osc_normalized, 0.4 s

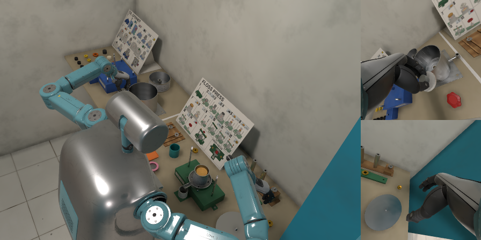R 463 -294 278, -1 -2 -100, 87 -50 0, 80, tips 15 -1 124, 24 94 125, 7 94 125. L 358 610 190, -1 1 -100, -97 -25 0, 17, tips 15 -30 124, 24 -62 125, 7 -62 125. Base. Camera -200 -653 1264, 45 58 -68, 84 -53 10

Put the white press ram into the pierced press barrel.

[0.000, 0.000, 0.000, 0.000, 0.000, 0.000, -0.67, 0.000, 0.000, 0.000, 0.000, 0.000, 0.000, 0.000, 0.000, 0.000, 0.183, -0.540, 0.188, 0.002, 0.003, -0.161, 0.96, 0.000, 0.000, 0.000, 0.000, 0.000, 0.000, 0.000, 0.000, 0.000, 0.000, 0.000, 0.000]
